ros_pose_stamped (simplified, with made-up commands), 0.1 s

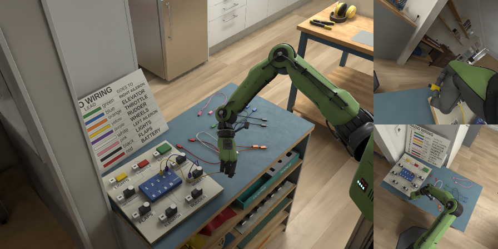R 428 -308 948, 14 24 -96, 22 94 27, 2, tips 17 34 106, 18 58 108, 6 44 64, -10 42 57. Base. Camera 740 488 1941, -15 -74 -66, -97 24 -4
pose: {position: {x: 0.4276, y: -0.3077, z: 0.9479}, orientation: {x: 0.118, y: 0.983, z: 0.131, w: 0.057}}
gripper: {position: 0.0017}
thumb: {thumb_x: 0.0172, thumb_y: 0.0344, thumb_z: 0.1059}
index: {index_x: 0.0183, index_y: 0.0581, index_z: 0.1077}
middle: {middle_x: 0.0064, middle_y: 0.0441, middle_z: 0.0644}
ring: {ring_x: -0.0101, ring_y: 0.0421, ring_z: 0.0569}
base: {forward: 0.0000, left: 0.0000, turn_left: 0.000}

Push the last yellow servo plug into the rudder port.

pose: {position: {x: 0.4352, y: -0.2910, z: 0.9298}, orientation: {x: 0.172, y: 0.974, z: 0.107, w: 0.099}}
gripper: {position: 0.0000}
thumb: {thumb_x: 0.0176, thumb_y: 0.0376, thumb_z: 0.1045}
index: {index_x: 0.0191, index_y: 0.0543, index_z: 0.1059}
middle: {middle_x: 0.0063, middle_y: 0.0441, middle_z: 0.0643}
ring: {ring_x: -0.0101, ring_y: 0.0417, ring_z: 0.0571}
